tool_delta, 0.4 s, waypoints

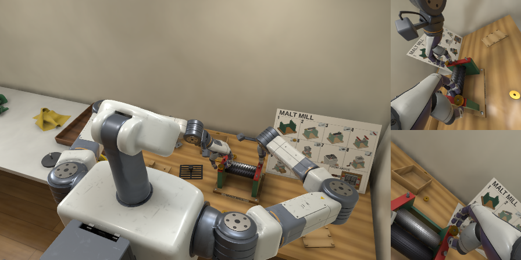R 251 905 918, 0 100 0, 27 0 96, 30, tips 15 24 124, 24 69 125, 6 69 125, -10 41 66, -22 39 59. L 76 904 877, 1 100 0, -97 1 -25, 30, tips 15 -25 124, 23 -69 125, 6 -69 125, -10 -40 66, -21 -39 59. Base. Camera 1780, -2 63 78, 100 3 0

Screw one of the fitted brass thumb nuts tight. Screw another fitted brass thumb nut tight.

R500500501500500500492t500504500i500495500m500496500r500500500l501501500 L500500500500500500493t500497500i500505500m500505500r500500500l500500499 B500500500
